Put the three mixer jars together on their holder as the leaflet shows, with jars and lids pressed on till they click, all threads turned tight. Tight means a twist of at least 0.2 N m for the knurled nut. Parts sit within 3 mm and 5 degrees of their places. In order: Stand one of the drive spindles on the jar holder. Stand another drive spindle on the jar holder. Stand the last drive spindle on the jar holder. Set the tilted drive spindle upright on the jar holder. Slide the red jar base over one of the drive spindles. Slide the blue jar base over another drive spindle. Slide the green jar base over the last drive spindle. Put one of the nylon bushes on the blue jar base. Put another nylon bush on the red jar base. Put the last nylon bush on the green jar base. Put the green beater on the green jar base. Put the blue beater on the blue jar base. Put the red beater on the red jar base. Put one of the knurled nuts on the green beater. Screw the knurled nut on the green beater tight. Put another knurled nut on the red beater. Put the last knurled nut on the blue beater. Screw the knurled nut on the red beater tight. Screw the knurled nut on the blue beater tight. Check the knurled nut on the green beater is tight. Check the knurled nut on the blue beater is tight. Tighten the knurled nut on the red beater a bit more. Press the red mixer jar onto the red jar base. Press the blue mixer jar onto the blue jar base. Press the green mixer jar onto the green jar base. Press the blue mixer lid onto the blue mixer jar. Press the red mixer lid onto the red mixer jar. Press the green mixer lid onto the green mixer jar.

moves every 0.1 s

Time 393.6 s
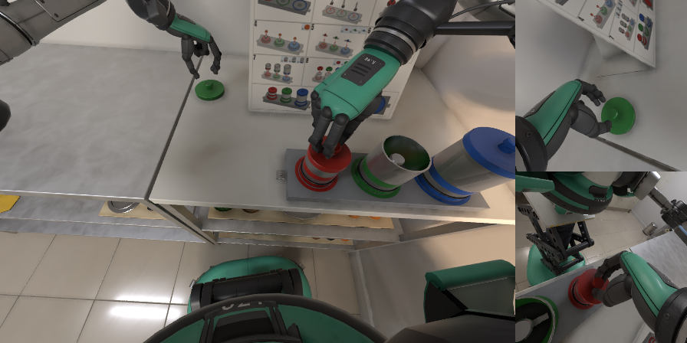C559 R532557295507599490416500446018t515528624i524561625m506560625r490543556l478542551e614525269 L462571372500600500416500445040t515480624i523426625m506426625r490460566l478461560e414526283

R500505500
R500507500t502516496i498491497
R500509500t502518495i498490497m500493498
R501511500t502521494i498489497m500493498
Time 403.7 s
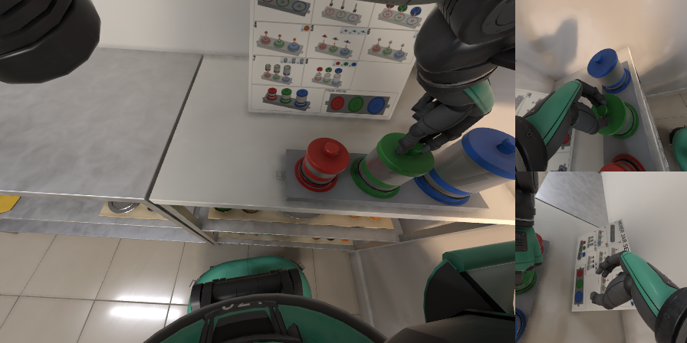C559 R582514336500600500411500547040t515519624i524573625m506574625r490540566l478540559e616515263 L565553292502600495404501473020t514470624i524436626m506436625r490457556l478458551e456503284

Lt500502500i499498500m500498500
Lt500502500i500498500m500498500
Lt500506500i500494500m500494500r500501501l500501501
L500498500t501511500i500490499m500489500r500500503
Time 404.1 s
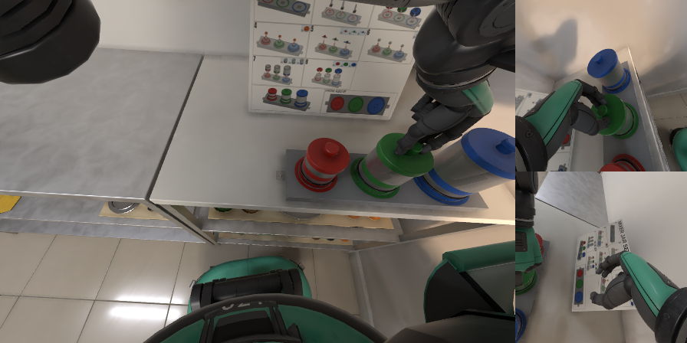C559 R582514336500600500411500547040t515519624i524573625m506574625r490540566l478540559e616515263 L565553292502600495404501473028t514474624i523431626m506431625r490458557l478459551e456503284

L500488500t501512500i500493499m500492500r500501504l501502505
L499476499t501506500i500497500m501497500r500503504l501501503
L495466493t501500500r500502505l501501505e496479493
L490462486500501500500r500501505e490469489
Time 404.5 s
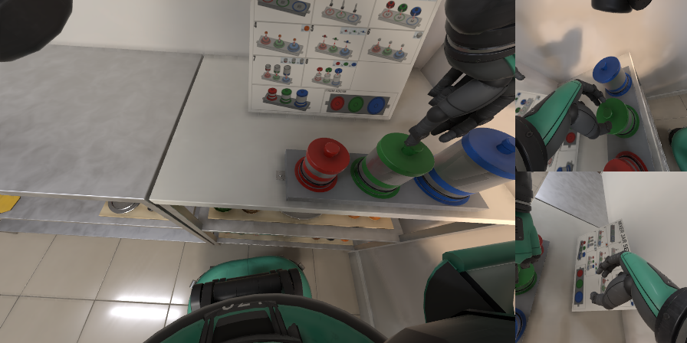C559 R582514336500600500411500547040t515519624i524573625m506574625r490540566l478540559e616515263 L564542291502600495404501473041t515481624i523426625m507426625r490460563l479461556e455499282

L485462479l500501504e484462484
L482466475500501500500r500500502l500500502e482464483
L484474477r500500501e484471484
L489482483r500500501e489482489
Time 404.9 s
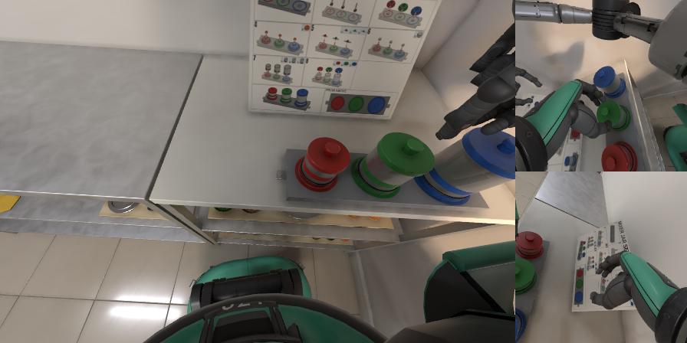C559 R582513336500600500411500547040t515519624i524573625m506574625r490540566l478540559e616515263 L557529281503600496403502474040t515481624i523426625m507426625r490460565l478461559e448484276

L495492492e495494496
Le498500500
hold
L500500500
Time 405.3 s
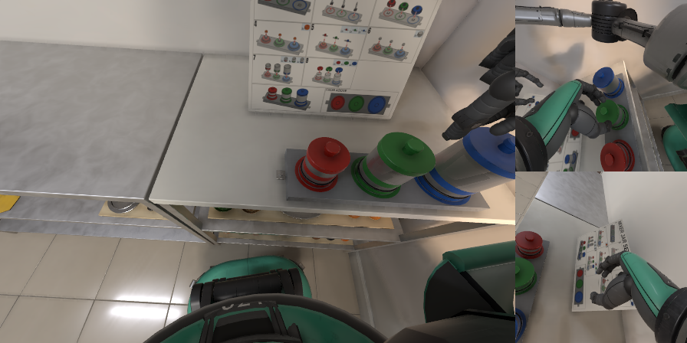C559 R582513336500600500411500547040t515519624i524573625m506574625r490540566l478540559e616515263 L556528280502600495403501474040t515481624i523426625m507426625r490460566l478461559e447482274

hold
hold
hold
hold
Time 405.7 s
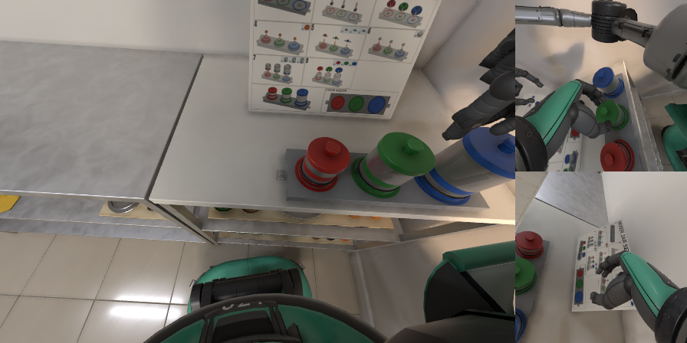C559 R582513336500600500411500547040t515519624i524573625m506574625r490540566l478540559e616515263 L556528280502600495403501474040t515481624i523426625m507426625r490460566l478461559e447482274

hold
hold
hold
hold
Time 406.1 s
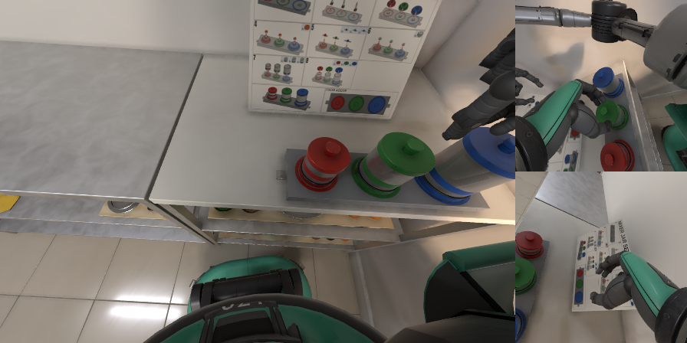C559 R582513336500600500411500547040t515519624i524573625m506574625r490540566l478540559e616515263 L556528280502600495403501474040t515481624i523426625m507426625r490460566l478461559e447482274

done
